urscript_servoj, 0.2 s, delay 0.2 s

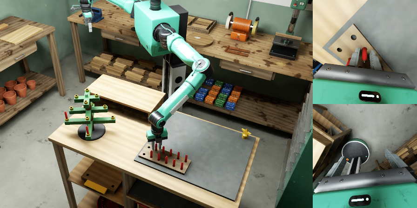R joints 108 62 -90 122 -74 99 -118, 462 -279 368, 0 0 -100, 0 -100 0, 110. L joints 77 95 -108 83 -84 59 -113, 365 742 54, 1 -1 -100, -98 17 -1, 28. Torso joints 752. Base. Camera 881 1820 1319, -33 -71 -62, -91 41 2
servoj([1.8852, 1.0739, -1.5751, 2.1289, -1.2974, 1.7196, -2.0661]) # right
rq_move(0) # right
servoj([1.3396, 1.6565, -1.8795, 1.4569, -1.4736, 1.0308, -1.9772]) # left
rq_move(190) # left
set_torso([0.752])
set_base([0.000, 0.000, 0.0000])

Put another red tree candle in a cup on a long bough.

servoj([1.3400, 1.6584, -1.8785, 1.4597, -1.4741, 1.0328, -1.9759]) # left
rq_move(255) # left
set_base([0.000, 0.000, -0.0001])
